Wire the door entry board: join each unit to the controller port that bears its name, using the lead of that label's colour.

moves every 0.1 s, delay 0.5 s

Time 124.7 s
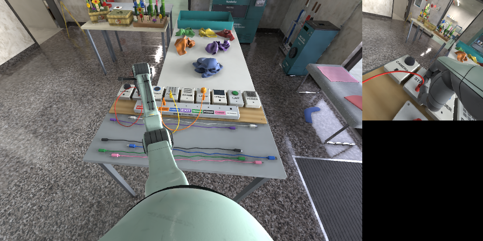C551 R437652431485599500483498599000t521544628i525565630m508553580r486550570e478623323

Rt500501500
Rt500501500i500499500
hold
hold
R509496500
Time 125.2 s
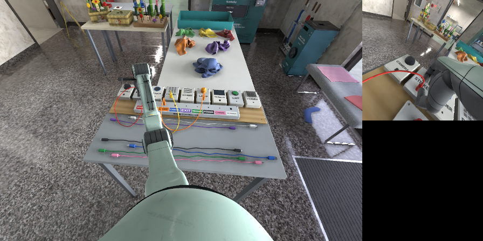C551 R437653431485599500483498599010t522536629i523577630m508553589r486548580e478623323

R518490500
R523475501
R522460500500501501500
R517452497500504504500
R509454491499507506500
R494471477499508508500
R479489463500509509500
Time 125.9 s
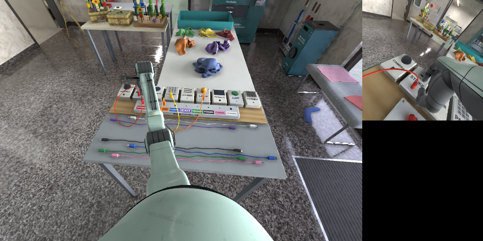C551 R444647431485599500483498599009t522536629i523576630m508553589r486548580e481623324

R470506458500509509500
R468514458499509509500
R468519460499509509500
R468521461499509509500
R468524462499509509500
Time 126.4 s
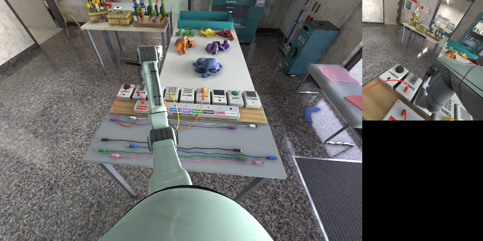C551 R444629421473596503497496600009t522536629i523576630m508553589r486548580e482626322

R469527464499509509500
R471531467499509509500
R473535471500508508500
R477537478500506506500
R483535485500503503500
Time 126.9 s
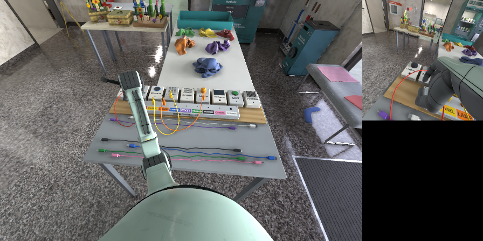C551 R426638400458590510516497599009t522536629i523576630m508553589r486548580e476644302

R490527493500501501500
R495519498
R498510500
R499505500
hold
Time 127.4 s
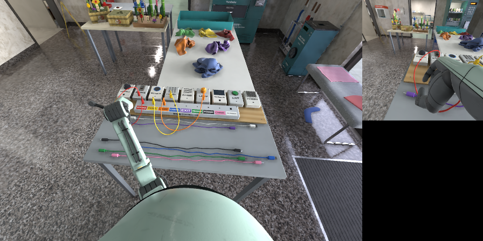C551 R412657386449584516529499596009t522536629i523576630m508553589r486548580e476654284

hold
hold
hold
hold
R494504501
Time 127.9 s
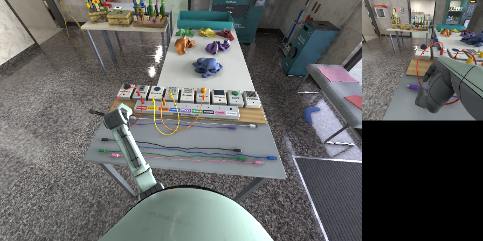C551 R411662386448584516529500596009t522536629i523576630m508553589r486548580e476656282

R489508502499500501500
R487509503
R487509504
R491511503
R496513501
R499509500
Ri500500501
hold
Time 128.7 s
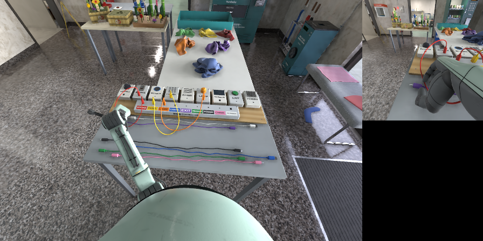C551 R406666387448584515529501596009t522536629i523576630m508553589r486548580e474655283

Rt500501500i500500501
R499503499t500504500i500496501
hold
Rt500503500i500496501
Rt500497500i500496501
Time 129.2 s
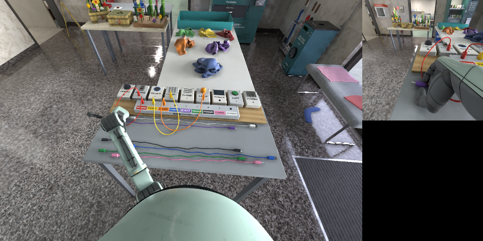C551 R404669388448584516529500596009t522536629i524576630m508553589r486548580e474655282

Rt500498499i500500501
Rt500502498i500498499m500500499r500500498
Rt501506498i501496498m500499496r500500496
hold
Rt500504499m500500496r500500496
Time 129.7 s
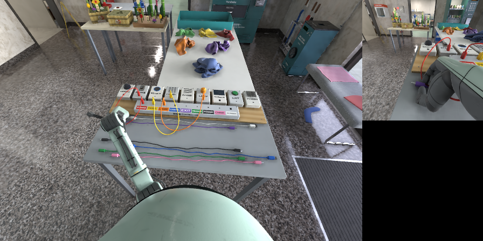C551 R404669388448584516529500596004t522539629i524571630m508553589r486548580e474655282

Rt500504499m500500496r500500497
Ri500497499m500500496r500500497
Rm500500496r500501497
Rt500504499i500496499m500500496r500501497
Rm500500496r500501497
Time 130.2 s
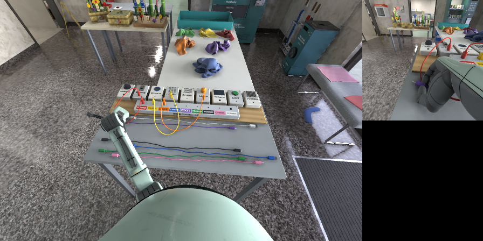C551 R404669388448584516529500596001t523541628i525569629m508552585r486548576e474655282

Rr500501497
Rm500501498r500501497
hold
Rm500502498r500501498
hold
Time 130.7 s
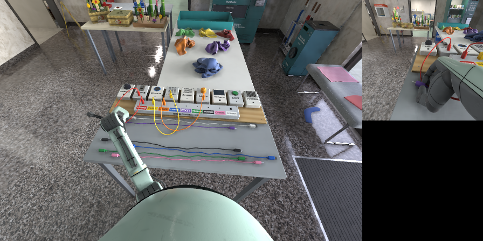C551 R404669388448584515529500596000t523541628i524569629m508552579r486550571e474655282

Rt500505498i501495498r500501500
R503496499t501510496i502491496m500499502r500500501
R507487498t502515493i503486493
R514474496501498496500t501512495i502489495m500500501
R521462493502496491500t500507497i500492496m500501498r500501499
R526460491503495487500t501508497i500491496
R530463490503493484500t501510496i501490495m500500499
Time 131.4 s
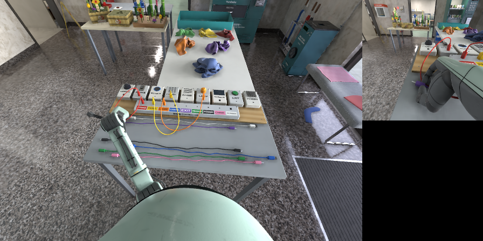C551 R404669387448584515529500596001t523542628i525569630m508554575r486551568e474655282

R533468489502493483500t501512495i502488494
R536471488503493483500t502514494i503486493
R539476486503493483500t502515492i503485491
R541480485502493483500t502516492i503484491
R542484485503493483500
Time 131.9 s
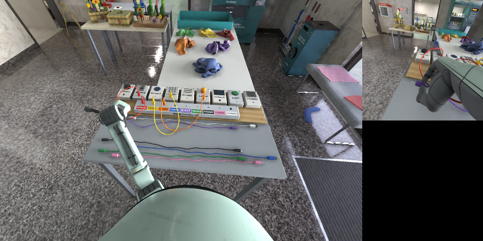C551 R415653384460590516522493597000t522542628i525569631m508554575r486552567e474653285

R543487485503492483500
R544490484502493483500
R544492483502493483500
R544493485503493482500
R544494486503493482500
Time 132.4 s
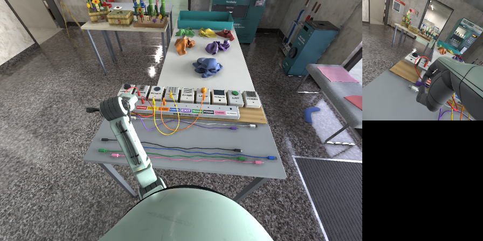C551 R437639376487598518505482598000t522543628i524569631m508554575r486552567e477654286

R545494489503493483500
R546494493503493483500
R546494500503493483500
R545495506503494483500t502515492i503485491
R541496516503494484500t502513493i503486492
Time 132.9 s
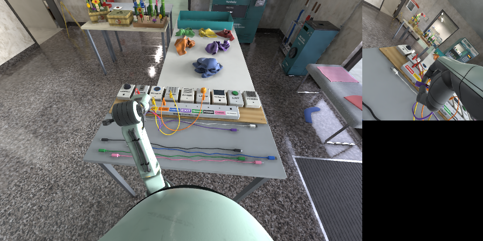C551 R462634368516596525485478596000t522543629i524569631m508554575r486552567e484657282

R537498525503493484500t502515492i503485491
R530500534503493483500t502516491i503483490
R522501540504493483500
R517503543504493484500
R514507545504493484500
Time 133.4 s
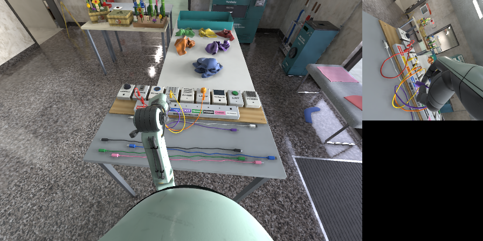C551 R489631368541585534465480592000t522543629i524569631m508554575r486552567e492660279

R513514543504493484500
R511520541504492484500
R508527532504493485500
R505532521504494487500
R502529511503495492500
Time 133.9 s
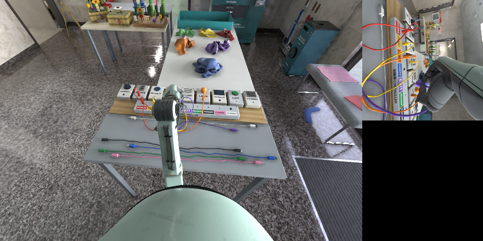C551 R504631389559567545448489585000t522543629i524569631m508554575r486552567e496658285

R500521504502498497500
R499512501t502516492i503484491
R499506500t501511495i502488494
R500503501t501508497i500492496
R500501500
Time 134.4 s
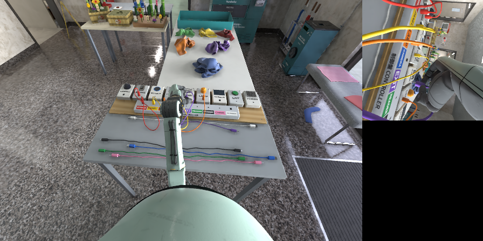C551 R510643407569546556437500578000t522543629i524569631m508554575r486552567e498659281

Ri501491495
hold
hold
R499502500504499502500
R499503500507499504500
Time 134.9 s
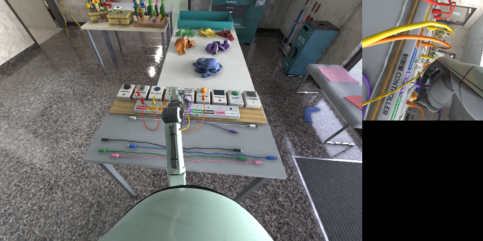C551 R510648408569545557436500577000t522542629i524569631m508554575r486552567e498660279

R500504500505500502500t502509496
R500505500
R500505500t501508496
R500504500
R500503500
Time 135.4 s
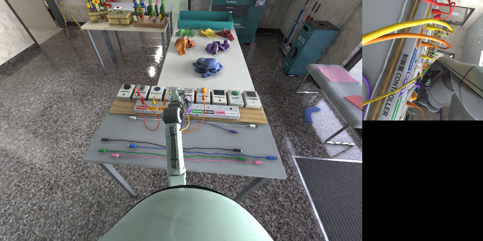C551 R509649408568544559436495577000t522542629i524569631m508554575r486552567e499661276

R500502500
hold
Rt502509496i502491495
Rt502511495i502489494
Rt502513494i502488493
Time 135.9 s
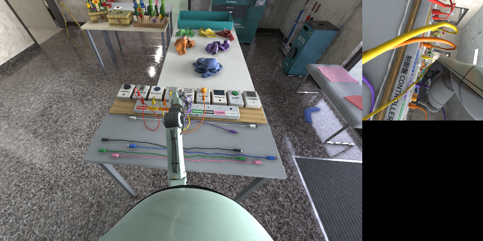C551 R509651408567543560436493577000t522542629i524569631m508554575r486552567e499662275

Rt502514493i503486492
Rt502516492i503485491
Rt503517491i504483490
hold
Rt502515492i503485491
Rt503516492i504484491
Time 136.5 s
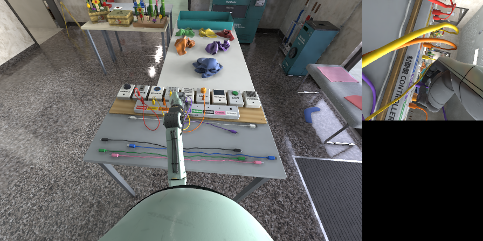C551 R509651408567543560436493577000t522542629i524569631m508554575r486552567e499662274

Rt502513494i503487493
Rt502508496i502491495
hold
R500502500t502512494i502488493m500500501
R500505500501500501500t502513494r500499500
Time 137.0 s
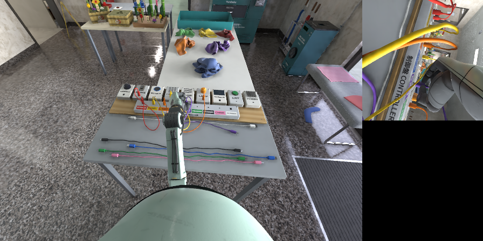C551 R509651408567543560436493577000t522542629i524569631m508554575r486552567e499662274

R501507500t503515493i503485492
R501506500t503518491i503483490
R501506500t503520489i501480487
R501509500501500501500t504522487i499478485m500500499
R501511500t506525485i504476483
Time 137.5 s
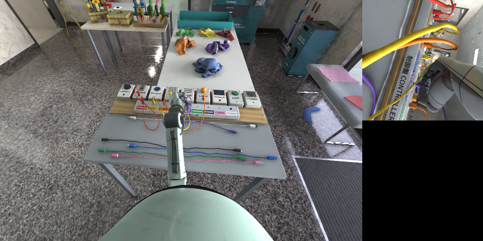C551 R509651408567543560436492577000t522542629i525569631m508554576r486552567e499662274

R501513501501500501500t507526484i505474481
R502513501
R502512501
hold
hold
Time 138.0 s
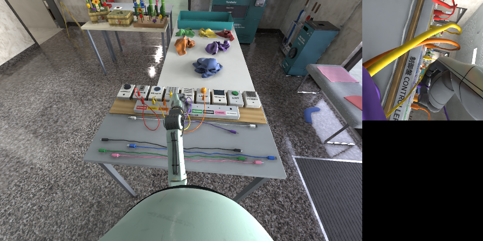C551 R509653408566543561436489576000t519543628i525569632m508554576r486551567e499663272

R501506501499500500500
R500500500t508525485i506474482
R500499501500500500500t507518490i504481487m500499503r500499503
Rt505504496i501495494m500498509r500499506
Rt504494500i499506498m500500510r500500509
Rt504493501i499508499m500501509r500499507
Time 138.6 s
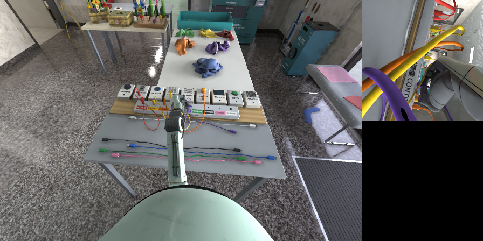C551 R509654408566542562436487576000t518544628i524569632m508554575r486551567e499663272

Rt503493501i499508500m500500503r500499506
Rt501497500i500503500m500500502r500498504
Rm500500502
Rt499501500i500499500m500500503
hold
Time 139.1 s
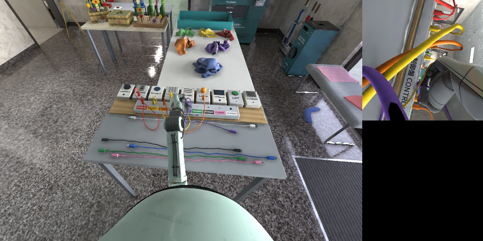C551 R509654408566542562436488576003t521541628i524572630m508553585r486550575e499663271

hold
R499499498498500502500
R497498497495500505500
R495496496492500509500
R494493495489500512500
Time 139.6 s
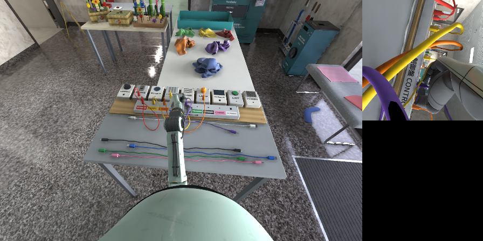C551 R509654408566542562436487576009t523536628i524577630m508553590r486548580e499663271

R492487493489500511500
R490481491490500509500
R489468490494502506500
R490456489497506503500
R498455486498511502500
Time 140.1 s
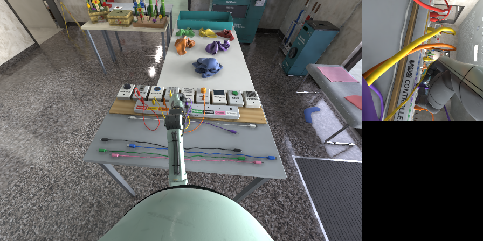C551 R507653406561554558437488577009t522537629i524576630m508553590r486548580e499661276

R510460483498516502500
R526475481498518502500
R539491479498519503500
R546502479498519503500
R547507480498519502500
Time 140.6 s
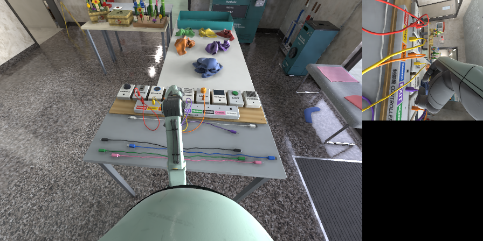C551 R502637400556568547443490582009t522537629i524576630m508553590r486548580e496656288

R547510481498519503500
R547512482499519503500
R547513483499518503500
R546515482499518504500
R546518482499518504500
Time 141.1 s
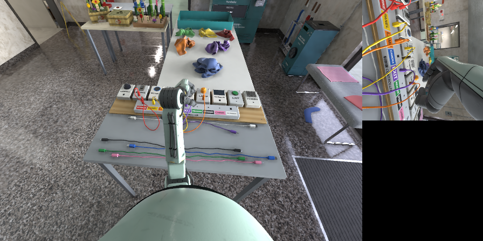C551 R520630388564573524474491596009t522537629i524576630m508553590r486548580e499655291

R545520483500518504500
R543524485500518504500
R539528486500517504500
R532531488501512502500
R523531491501506501500
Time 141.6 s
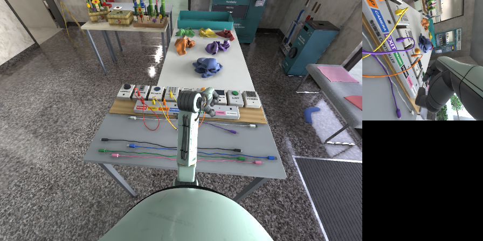C551 R546638376562578500509492599009t522537628i524576630m508553590r486548580e507656288

R514525494
R507517497
R503510500
R500505500
hold
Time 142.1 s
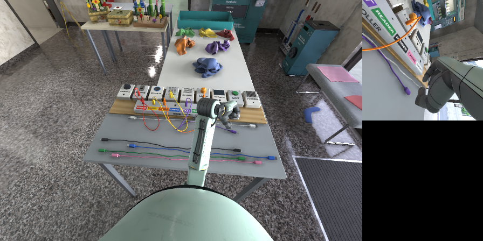C551 R567653368554583484537494592009t522537629i524576630m508553590r486548580e512659281

R500500500
hold
hold
hold
R500504500497501494500
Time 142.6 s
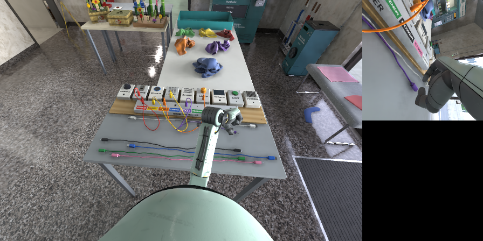C551 R570660367554583484538493592009t522537629i524576630m508553590r486548580e512660278

R501507500494501488500
R501509501494500485500
R501509500494500485500
R501509499494500486500
R501509500494500487500
R501511501496499491500
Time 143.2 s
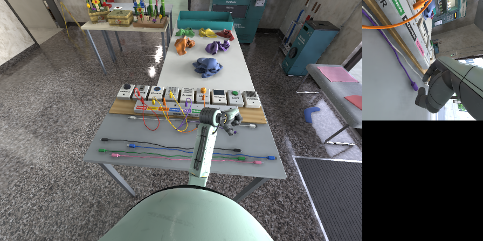C551 R570661367561577480538494592009t522537628i524576630m508553590r486548580e510660277

R501512500499499497500
R501508499
hold
R500501500
Ri500499500
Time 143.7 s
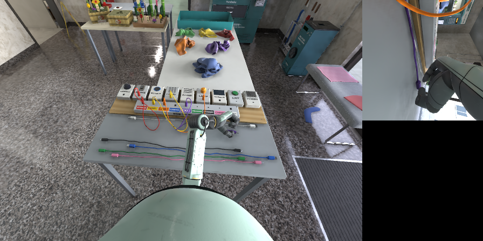C551 R572666367577557473537494593009t522537628i524576630m508553590r486548580e507662274

Rt501503500i501495500
hold
Rt501503500i501495500
Ri500495500
Rt500502500
Rt501498500i499500500
Rt501502499i501498498m500500498r500500498
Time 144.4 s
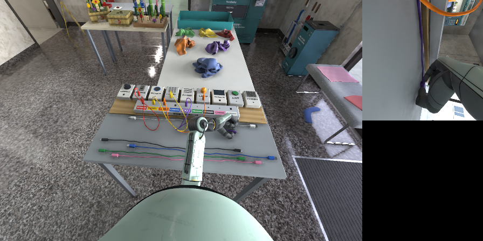C551 R572668367577558473536494593006t522538628i524574630m508553590r486548580e506662273

Rt501505497i501495496m500499496r500500496
Rt501508497i501493496
Rt501505498i501495498m500500496r500500496
Rt501503499i501496499m500500496r500500497
Rt501503500i501497500m500500496r500500497
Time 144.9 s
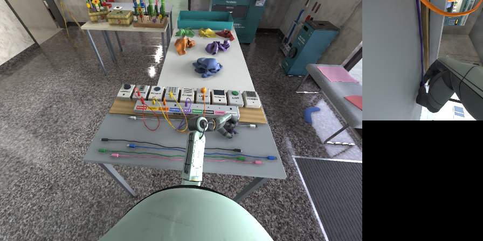C551 R572668367577558473536494593003t522539628i524570631m508553590r486548580e506662273

Rt501504499i501496499m500500496r500501497
Rt501505498i501495498m500500496r500501497
R500499500t501507497i501493497m500500496r500501497
R497492502t502512495i502489494m500501497r500501497
R495483505500500501500t502512494i502488493m500501498
